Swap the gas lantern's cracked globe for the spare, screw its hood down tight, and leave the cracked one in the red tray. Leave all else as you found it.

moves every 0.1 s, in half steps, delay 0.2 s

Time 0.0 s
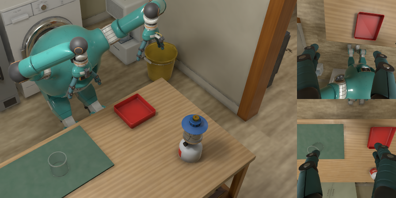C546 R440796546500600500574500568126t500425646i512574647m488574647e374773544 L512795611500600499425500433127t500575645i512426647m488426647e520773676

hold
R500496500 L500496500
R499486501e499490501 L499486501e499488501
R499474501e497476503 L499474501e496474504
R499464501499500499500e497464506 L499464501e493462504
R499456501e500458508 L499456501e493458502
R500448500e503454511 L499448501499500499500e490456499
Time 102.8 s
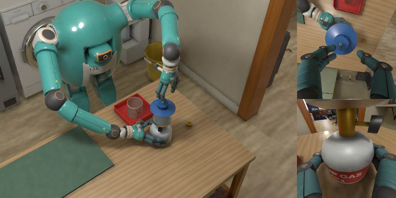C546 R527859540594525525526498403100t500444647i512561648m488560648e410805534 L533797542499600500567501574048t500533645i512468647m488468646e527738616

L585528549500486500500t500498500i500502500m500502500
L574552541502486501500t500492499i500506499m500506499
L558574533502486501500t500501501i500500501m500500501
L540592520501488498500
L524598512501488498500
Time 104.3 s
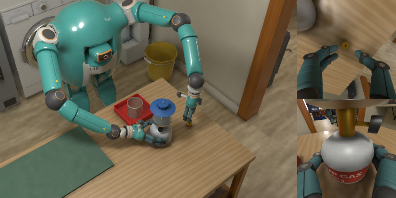C546 R527859540594525525526498403100t500444647i512561648m488560648e410804534 L563854559499600500546500589040t500529646i512472647m488472647e548761624

hold
hold
L501516498t500499500i500501500m500501500
L501530498t500495499i500504499m500504499
L499536497t500499500i500501500m500501500
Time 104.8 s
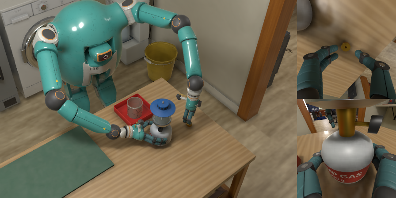C546 R527859540594525525526498403100t500444647i512561648m488560648e410804534 L564857559500600499546501589040t500529646i512472647m488472647e548763623

L501532498t500494499i500505499m500505499
L500530500t500500501i500501500m500501500
L500526500t500501500
L501514498t500502500i500499500m500499500
L501506498
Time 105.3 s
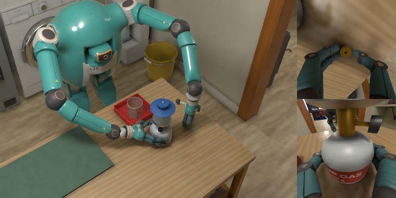C546 R527859540594525525526498403100t500444647i512561648m488560648e410804534 L563865559499600500545501589032t500525645i512476646m488476646e548768622

hold
Lt500496500i500504500m500504500
Lt500488500i500511500m500512500
Li500511500
Lt500497500i500502500m500502500
Lt500492496i500505497m500505497
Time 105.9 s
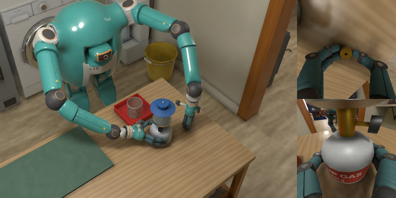C546 R527859540594525525526498403100t500444647i512561648m488560648e410804534 L563866559500600500546501589031t500525645i512477646m488477646e548770621

Lt500483492i500512495m500512495
Lt500479489i500516493m500516493
Lt500481491
Lt500480491i500517494m500517493
hold
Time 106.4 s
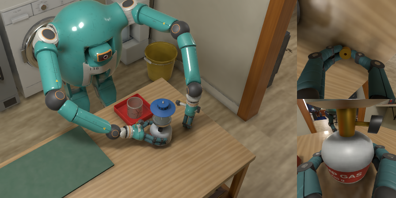C546 R527859540594525525526498403100t500444647i512561648m488560648e410804534 L563866559500600500546501589017t500516644i512483646m488483646e548770621

hold
L500484500
L500462500
L501436498
Rt500527499i500478501m500477501 L501418498
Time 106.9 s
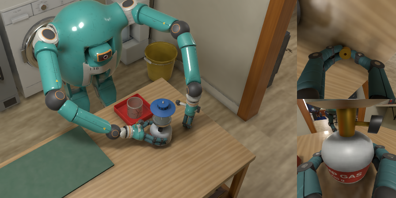C546 R527859540594525525526498403100t500444647i512561648m488560648e410804534 L563865559500600500546501589016t500516644i512483646m488483646e548769622

L499404497
L497402498502498501500
L495398497
L495400497500496500500
L493400495500496500500
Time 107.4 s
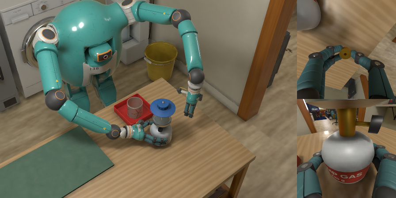C546 R527859540594525525526498403100t500444647i512562648m488561648e410804534 L563842559500600499545501589016t500516644i512483646m488483646e548755626

L493400495502496501500
L495400494502496501500
L491398492500496500500
L482404487500494500500
L468410480500494500500
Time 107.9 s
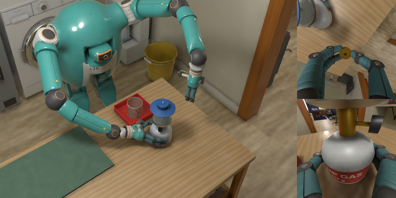C546 R527859540594525525526498403100t500445647i512562648m488561648e410804534 L561815558499600500542501591016t500516644i512483646m488483646e544743629

L447430468500494500500e458472473
L428450460500494500500e451476466
L418476453500494500500
L413490450500494500500
L417504452
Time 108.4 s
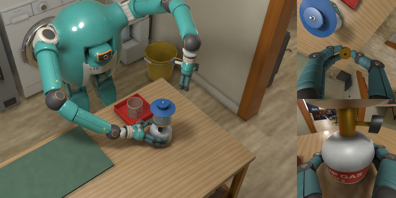C546 R527859540594525525526498403100t500445647i512562648m488561648e410804534 L552795553499600499538501593016t500516644i512483646m488483646e535735625

L426504456500496500500
L442504467
L462502478499498502500t500481492i500518493
L482500487
hold
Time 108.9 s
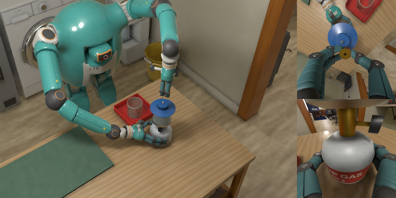C546 R527859540594525525526498403100t500445647i512562648m488561648e410804534 L529793540500600500533500594016t500516644i512483646m488483646e523736615

hold
hold
hold
L503514499
L503526499
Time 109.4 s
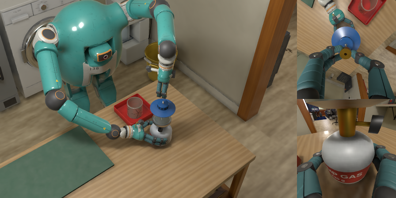C546 R527859540594525525526498403100t500445647i512562648m488561648e410804534 L526793539499600499533501594016t500517644i512484646m488484646e522737614

L503534499
L503532499
L503526499
L501520498
hold
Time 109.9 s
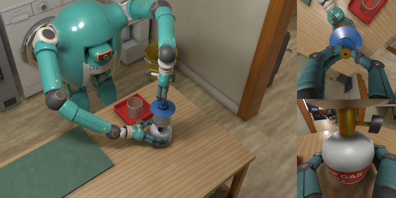C546 R527859540594525525526498403100t500445647i512562648m488561648e410804534 L527799539499600499533501594016t500517645i512484646m488484646e523738614

hold
hold
L501502498
L501506498
L501510498
L501512498
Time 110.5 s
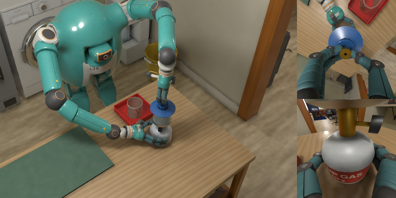C546 R527859540594525525526498403100t500445647i512562647m488561648e410804534 L527802539499600499533501594016t500517645i512484646m488484646e524739614

L500512500
L502510501
L503506499
L503504499501500498500
hold
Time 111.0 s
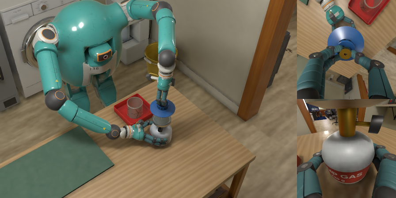C546 R527859539594525525526498403100t500445647i512562647m488561648e410804534 L526804539499600499533501594016t500517645i512484646m488484646e524739614

hold
L503504499500510500500
L503504499500528500500t500481492i500516493m500515494
L503504499502562501500
L503504499503592499500
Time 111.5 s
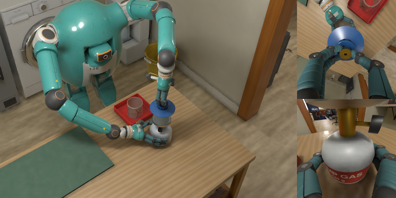C546 R527859540594525525526498403100t500445647i512562647m488561648e410804534 L527804539499600499538501592016t500517645i512484646m488484646e524739613

L504504498501608498500
L504504498500610500500
L503504499500610500500
L501504498501612498500
L501504498501610498500e505510496
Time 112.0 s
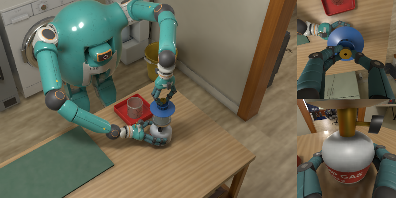C546 R527859540594525525526498403100t500445647i512562647m488561648e410804534 L527804538499600499596501530016t500517645i512484645m488484646e527743613

L501504498501610498500
L501504498500610500500
L501504498502610501500
L501506498503610499500
L500506500501610498500
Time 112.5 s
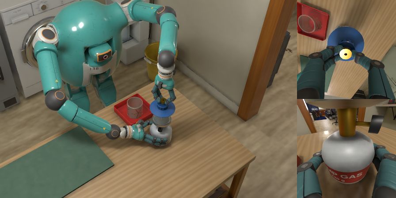C546 R527859540594525525526498403100t500445647i512562647m488561648e410804534 L527804538500600499582500442016t500517645i512484645m488484645e529745613

L500506500500610500500
L500506500500612500500t500482492i500515494m500514495e506506499
L500506500500610500500
L500506500501610498500
L500506500503610499500
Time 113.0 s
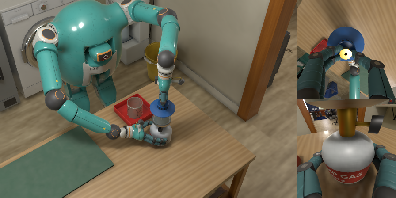C546 R527859540594525525526498403100t500445647i512562647m488561648e410804534 L526804538500600499482499402017t500517645i512484645m488484645e531748613

L500506500502610501500
L502506501500610500500
L502506501500612500500
L502506501502612501500
L500506500502610501500
